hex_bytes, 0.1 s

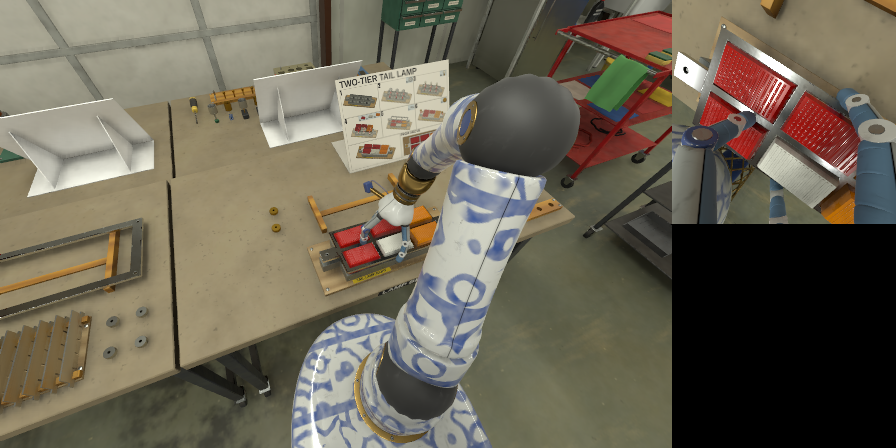R 115 629 438, -29 95 -11, 88 31 35, 116, tips 0 -45 149, 72 29 147, -71 28 148. Base. Camera 1548, 0 79 61, 100 0 0

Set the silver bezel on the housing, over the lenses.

8058108258887F1808495800800800800800800800800800800800800
